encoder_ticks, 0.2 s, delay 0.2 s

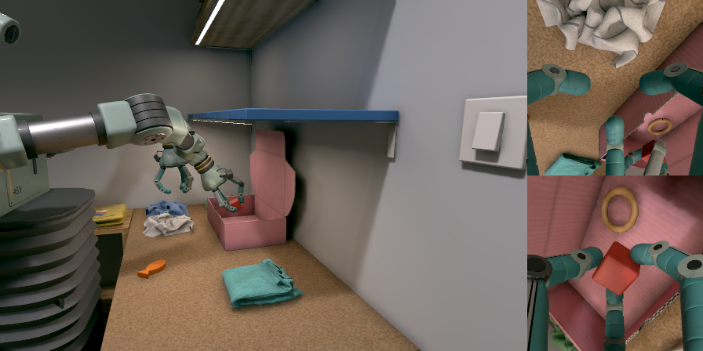R joints 103 -15 -113 68 -126 74 71, 612 181 113, 59 9 -81, -81 2 -59, 31, tips 0 -21 145, 22 12 146, -21 12 146. L joints 103 58 -94 121 -121 109 98, 436 276 139, 10 -1 -99, 35 94 3, 47, tips 0 31 133, 27 -16 133, -27 -16 133. Torso joints 269. Base. Camera 463 -840 385, 23 96 -17, 97 -23 1
3222,1877,768,2816,610,2884,2859,31,0,-21,145,22,12,146,-21,12,146,3216,2705,981,3425,671,3285,3158,47,0,31,133,27,-16,133,-27,-16,133,269,0,0,2048

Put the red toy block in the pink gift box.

3119,1799,776,2543,748,2895,2568,15,0,-20,144,8,9,141,-7,10,141,3216,2705,981,3426,671,3285,3158,47,0,31,133,27,-15,132,-27,-15,133,269,0,0,2048
